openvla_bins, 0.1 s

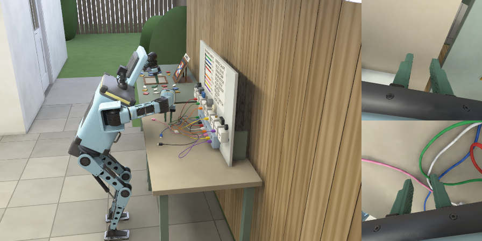R -98 -1 2758, -2 98 22, 99 5 -10, 30. L -195 -329 2966, 20 88 42, -14 -40 90, 30. Base. Camera 1160, 0 -91 -41

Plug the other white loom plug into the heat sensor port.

128 121 125 128 128 128 70 128 128 128 128 128 128 69 128 128 128
